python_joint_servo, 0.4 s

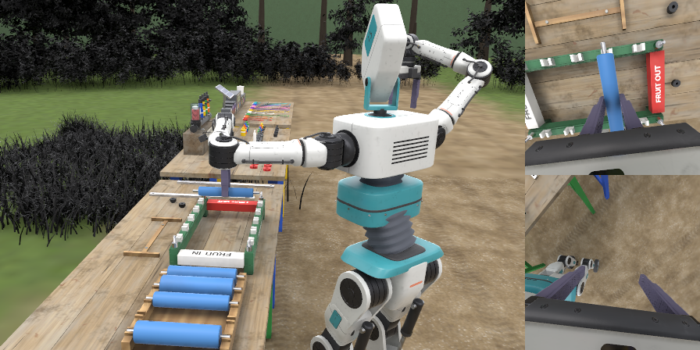R joints 9 130 19 97 -45 108 -162, 309 -403 427, 0 0 -100, 0 -100 0, 128. L joints 91 68 -84 102 92 -97 86, 438 370 157, -1 0 -100, 78 -63 -1, 33. Torso joints 370. Base. Camera -974 1178 721, 79 -54 -29, -56 -83 1
right.servo_j([0.154, 2.266, 0.324, 1.687, -0.785, 1.887, -2.831])
right.gripper.move(0.128)
left.servo_j([1.584, 1.188, -1.459, 1.788, 1.607, -1.700, 1.496])
left.gripper.move(0.033)
torso.move(0.370)
base.move(0.000, 0.000, 0.000)

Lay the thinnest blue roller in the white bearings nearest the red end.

right.servo_j([0.155, 2.267, 0.325, 1.684, -0.782, 1.889, -2.831])
left.servo_j([1.560, 0.959, -1.508, 1.595, 1.567, -1.627, 1.528])
left.gripper.move(0.000)
torso.move(0.369)
